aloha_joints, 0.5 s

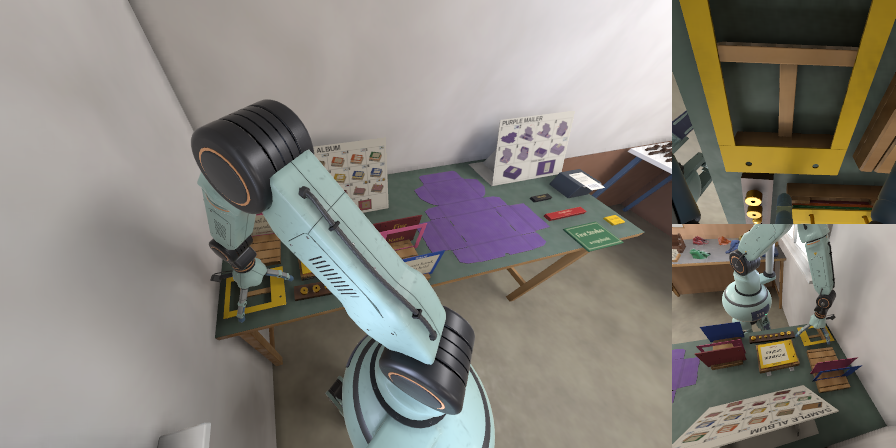R joints -15 36 112 -3 26 75, 429 123 36, -1 0 -100, 54 -84 -1, 142, tips 0 -104 131, 91 52 132, -90 52 133. Torso joints 302. Base. Head -43 50. Camera 27 157 731, 47 -45 -76, -69 -73 0
[-0.266, 0.635, 1.955, -0.053, 0.462, 1.315, 1.00, 0.000, -0.104, 0.131, 0.091, 0.052, 0.132, -0.090, 0.052, 0.133, 0.302, 0.000, 0.000, 0.000, -0.757, 0.865]

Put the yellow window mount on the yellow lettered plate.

[-0.266, 0.657, 1.959, -0.057, 0.427, 1.338, 1.00, 0.000, -0.091, 0.141, 0.080, 0.046, 0.141, -0.080, 0.046, 0.141, 0.302, 0.000, 0.000, 0.000, -0.755, 0.865]
